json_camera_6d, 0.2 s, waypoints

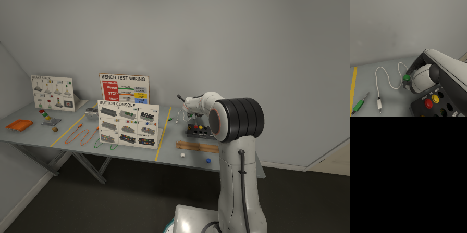R 129 -18 985, -21 48 85, 77 -46 44, 10, tips 21 45 177, 22 89 178, 10 64 89, -15 61 80, -31 59 72. Base. Head 8 41. Camera 1578, 0 -75 -66
{"arm": {"position": [0.129, -0.018, 0.985], "rotation": [-0.603, -0.749, 0.273, 0.770, -0.458, 0.445], "gripper": 0.010, "thumb": [0.021, 0.045, 0.177], "index": [0.022, 0.089, 0.178], "middle": [0.010, 0.064, 0.089], "ring": [-0.015, 0.061, 0.080], "little": [-0.031, 0.059, 0.072]}, "base": [0.000, 0.000, 0.000], "head": [0.141, 0.715]}

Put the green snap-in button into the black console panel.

{"arm": {"position": [0.163, 0.003, 0.951], "rotation": [-0.603, -0.746, 0.283, 0.771, -0.453, 0.447], "gripper": 0.000, "thumb": [0.022, 0.055, 0.174], "index": [0.023, 0.080, 0.176], "middle": [0.010, 0.064, 0.090], "ring": [-0.015, 0.062, 0.079], "little": [-0.031, 0.059, 0.073]}, "base": [0.000, 0.000, 0.000], "head": [0.139, 0.715]}
